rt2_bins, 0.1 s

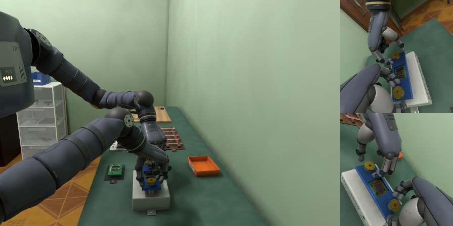R 509 -48 88, -1 0 -100, 86 51 0, 42, tips 15 19 124, 24 76 126, 6 76 125, -10 41 64, -22 40 58. L 499 73 88, 0 1 -100, -38 92 1, 42, tips 15 -18 125, 23 -75 125, 6 -75 125, -10 -41 64, -22 -40 58. Base. Camera 519 -660 446, 6 97 -24, 100 -5 4

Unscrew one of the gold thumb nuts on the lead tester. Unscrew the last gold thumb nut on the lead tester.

0 128 128 128 128 128 87 143 128 128 128 128 128 128 128 128 128 128 128 129 128 128 128 128 128 128 129 128 86 144 128 128 128 128 128 128 128 128 128 128 128 129 128 128 128 128 128 128
